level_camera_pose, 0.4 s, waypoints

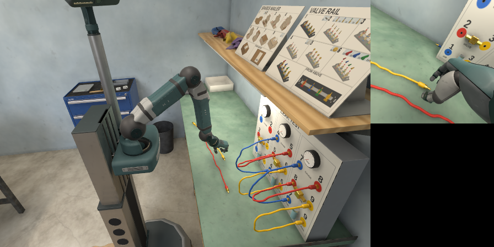R 179 837 1011, -4 96 28, 99 1 11, 23, tips 15 21 125, 15 73 126, 6 44 75. Base. Camera 909, -3 52 86, 100 6 0
R545709503496596528599501511023t500500500i500500500m500500500 B500500500

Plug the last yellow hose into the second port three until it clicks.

R545713504496596528599500513022t500500499
